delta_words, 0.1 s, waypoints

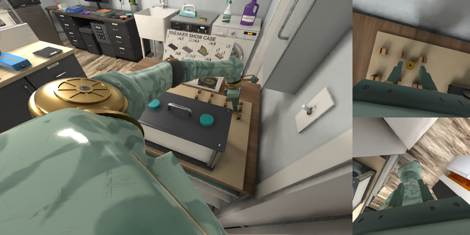R 242 225 -66, 0 100 -1, 39 0 -92, 38. L 311 492 499, 36 92 -15, -40 0 -92, 44. Base. Head 57 49. Camera 1411, 0 76 65, 100 0 0

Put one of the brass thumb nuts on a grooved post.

R right 1 near 1 tipaway 0 L down 20 tipaway 0 B500500500 E499500
